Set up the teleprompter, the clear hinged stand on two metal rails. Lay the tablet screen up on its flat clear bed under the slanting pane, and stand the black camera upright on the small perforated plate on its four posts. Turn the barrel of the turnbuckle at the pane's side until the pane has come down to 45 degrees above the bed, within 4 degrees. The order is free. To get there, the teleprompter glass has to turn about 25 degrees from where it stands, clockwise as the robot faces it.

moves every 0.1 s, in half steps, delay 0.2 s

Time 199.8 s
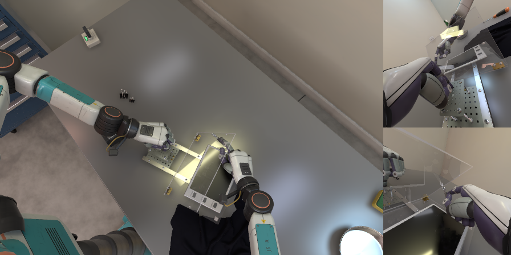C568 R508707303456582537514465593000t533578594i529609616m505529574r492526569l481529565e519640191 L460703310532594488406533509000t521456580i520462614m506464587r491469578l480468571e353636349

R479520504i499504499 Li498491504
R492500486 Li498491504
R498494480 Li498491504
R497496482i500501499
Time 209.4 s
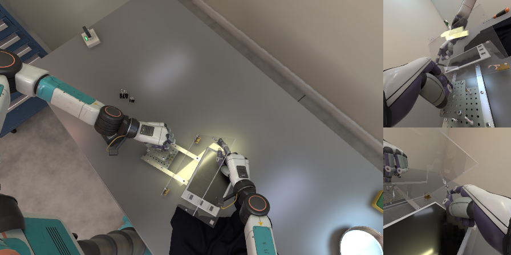C568 R505710299456582537514465593000t533578594i526618612m505529574r492526569l481529565e518640189 L461703310532594487406533509000t522456580i520461613m506464587r491469578l480468571e353636349

R510510548i501496502 Li498493504
R480528532i500499500
R481520505
R494500487
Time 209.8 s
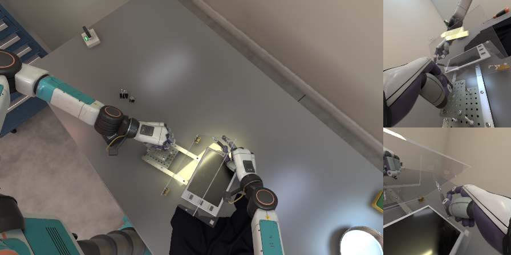C568 R509709304456582537513465593000t533578594i530609616m505529574r492526569l481529565e519640195 L460703310532594487406533509000t522456580i520461613m506464587r491469578l480468571e353636348

hold
hold
Li498492504
Li498491504
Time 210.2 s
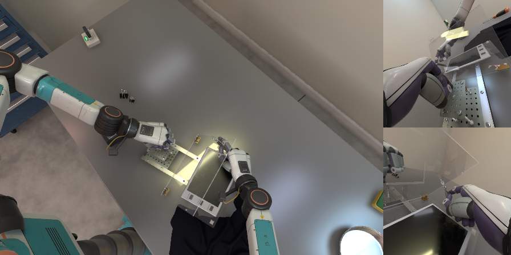C568 R507711303456582537513465593000t533578594i529610615m505529574r492526569l481529565e518641194 L460703310532594488406533509000t521456580i520461614m506464587r491469578l480468571e353636349

R503500499
R508494498 L499514506
R519486495 L499510506i498491504
R529474492e505486489 L500502507i498491504
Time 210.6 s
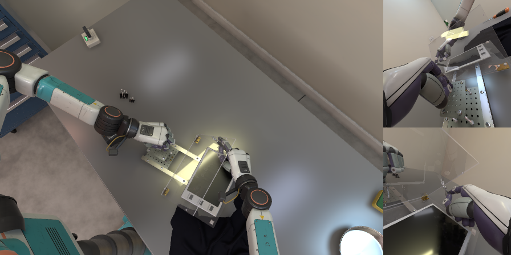C568 R506711303456582537513465593000t533578594i529610615m505529574r492526569l481529565e518641194 L460703310532594488406533509000t521456580i520461614m506464587r491469578l480468571e353636348

R536462487 L501490505
R537444478 L502458501i499494503
R529432468 L501428498i499495502
R509430451 L497434498i500499501
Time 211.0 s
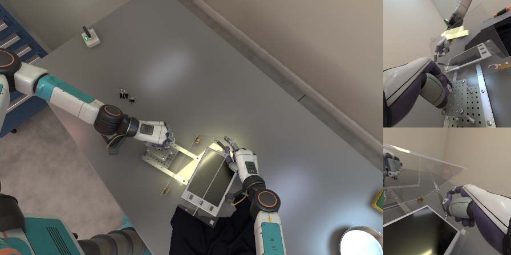C568 R512705301456582537513465593000t533578594i529610615m505529574r492526569l481529565e519637191 L460703310531594488406532509000t522456580i519456616m506464587r491469578l480468571e352635349

R494430438 L498452499
R488432432 L500474500
R483432431 Li500499500
R482430430
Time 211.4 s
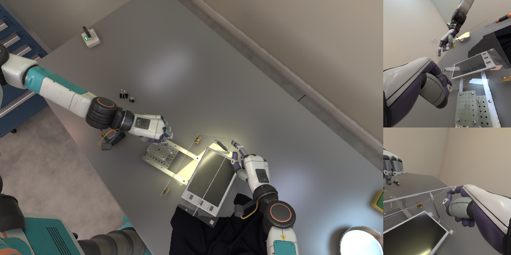C568 R515690291456582537513465593000t533578594i529610615m505529574r492526569l481529565e520625180 L460689311531594488406532509000t522456580i518451619m506464587r491469578l480468571e350628350

R482434433
R487446445 Li500502500
R491462462
R495482481
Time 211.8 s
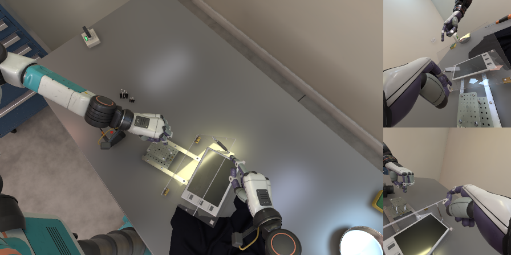C568 R513676278456582537514465593000t533578594i529610615m505529574r492526569l481529565e516614163 L460688311531594488406532509000t522456580i518451619m506464587r491469578l480468571e350627350

R499494495 Li500499501
hold
L498498499
hold
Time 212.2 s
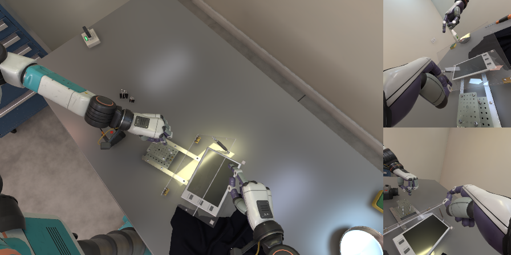C568 R511669270456582537513465593000t533578594i529610615m505529574r492526569l481529565e514611157 L460688310531594488406532509000t522456580i518452619m506464587r491469578l480468571e350627350

hold
R498500499 L500500500
R497498498
hold
hold
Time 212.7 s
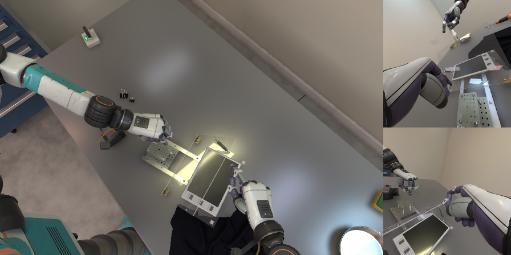C568 R511669271456582537513465593000t533578594i529610615m505529574r492526569l481529565e514611157 L460688310531594488406532509000t522456580i518451619m506464587r491469578l480468571e350627350

hold
R500500500 Li499499500
Lt499498507i498486503m500497505r500500501
Lt496511530i498460502m499480519r499492514l499498506
Lt496538542i500438492m497443528r496459535l494479526
Lt497568527i504435478m498418515r495425532l488443530
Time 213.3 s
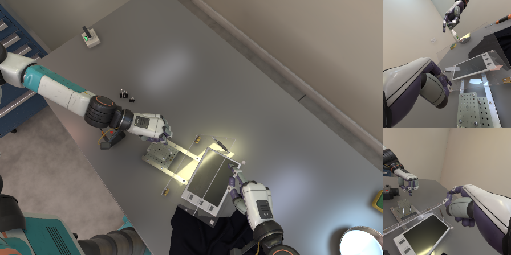C568 R511669270456582537513465593000t533578594i529610615m505529574r492526569l481529565e514611157 L460688310531594488406532509000t521455582i517448620m506463588r491469578l480468571e350627350

Lt496570499i505457477m499428498r498410505l490420506
Lm500463491l493430482
Lt496522486i502494493m501484492
Lt499511491i501498498m500492495r500491493l501489489
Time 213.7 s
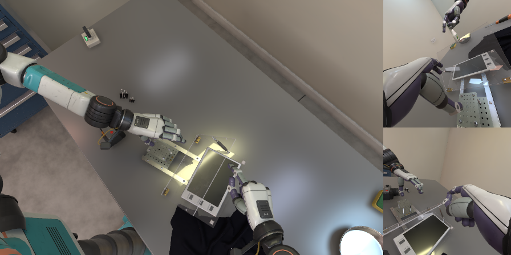C568 R511669270456582537513465593000t533578594i529610615m505529574r492526569l481529565e514611157 L460688310531594488406532509093t517515620i519376605m503386612r486399615l470416603e350627350

Lt501503496m500494496l500495493
Lt501501498m500497498l500497496
L490500505499496502500t501492507i500504503m500504504r500503504l501502503
L469500516495488504500t500489509i500507506m500508507r500507507l503507508
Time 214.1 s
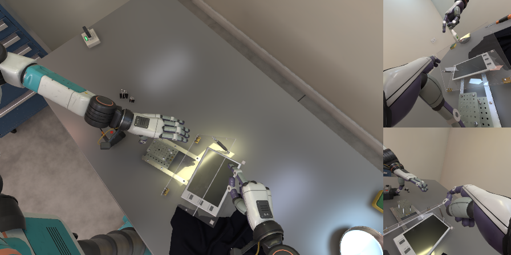C568 R511669270456582537513465593000t533578594i529610615m505529574r492526569l481529565e514611157 L460688310531594488406532509093t514537606i521369599m504369603r487368600l468378580e350627350

L443500531493478507500t500489508i500510508m500511509r500510509l503509511
L422502544488468512500t500492504i500511509m500510508r500509507l501503504
L409502550486464515500i500504504m500504504l501502502
L404502549486464515500i500503503m500504503r500505503l501503503
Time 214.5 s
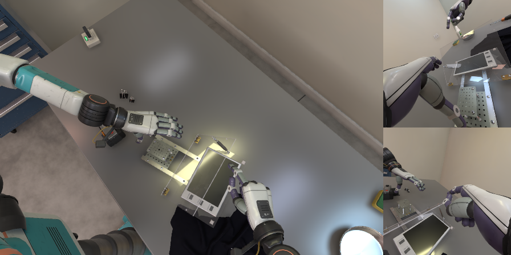C568 R511669270456582537513465593000t533578594i529610615m505529574r492526569l481529565e514611157 L456688313530595488405530502093t515529613i521374603m504374608r487373604l470381584e342626347

L404504547487464513500i500502502r500503502
L404504547487462513500i500503502
L404502547486464515500t500499501i500503502e420480435
L403504544486464515500t501489505i500508504m500504502e427484432
